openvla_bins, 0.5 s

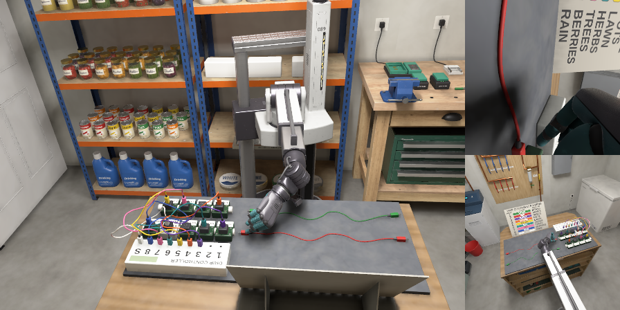R 54 234 1261, -77 48 41, -10 54 -83, 8, tips 15 28 122, 15 67 123, 7 36 86, -9 32 78, -18 32 70. Base. Camera 925, -7 -84 -54

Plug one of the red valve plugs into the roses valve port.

124 141 137 128 132 131 21 128 128 128 128 128 128 128 128 128 128 128 128 128 128 128 128 128 128
